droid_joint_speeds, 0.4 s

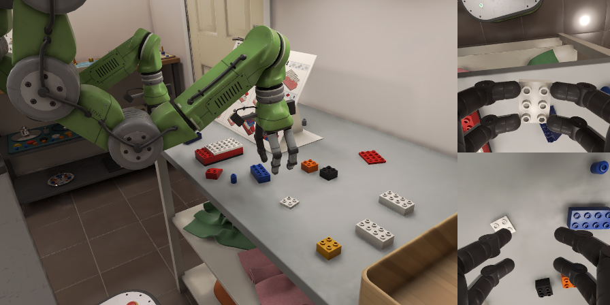R joints 17 -18 49 90 112 157 25, 434 -310 90, 8 -3 -100, 35 94 1, 44, tips 18 -30 147, 18 29 147, -18 29 146, -18 -30 147. L joints -18 -36 57 96 119 149 32, 362 101 71, 5 -1 -100, 26 97 0, 26, tips 18 22 130, 18 -20 130, -18 -20 130, -18 21 130. Torso joints 712. Base. Camera -77 -823 469, 53 72 -44, 78 -62 -7

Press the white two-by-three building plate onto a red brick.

[-0.01, 0.00, 0.00, 0.00, -0.01, 0.00, 0.00, 0.65, 0.000, 0.000, 0.000, 0.000, 0.000, 0.000, 0.000, 0.000, 0.000, 0.000, 0.000, 0.000, 0.01, 0.00, 0.00, 0.00, 0.01, 0.00, -0.01, 0.91, 0.000, 0.000, 0.000, 0.000, 0.000, 0.000, 0.000, 0.000, 0.000, 0.000, 0.000, 0.000, 0.000, -0.029, -0.134, 0.014]
